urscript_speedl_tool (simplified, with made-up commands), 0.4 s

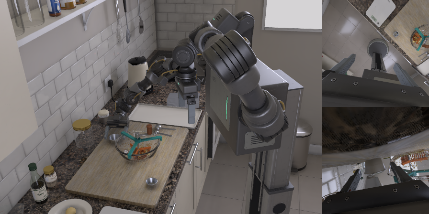R -285 1012 1551, -13 34 -93, 99 0 -14, 84. L 57 599 1056, 0 100 0, -21 0 98, 110. Base. Camera 1063, -2 48 88, 100 5 0

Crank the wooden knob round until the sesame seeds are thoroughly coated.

right: speedl(in_tool([-0.010, 0.000, -0.028, 0.00, 0.00, 0.00]), a=5)
right: rq_move(61)
left: speedl(in_tool([0.000, 0.000, 0.000, 0.00, 0.00, 0.00]), a=5)
left: rq_move(0)
set_base([0.000, 0.000, 0.000])
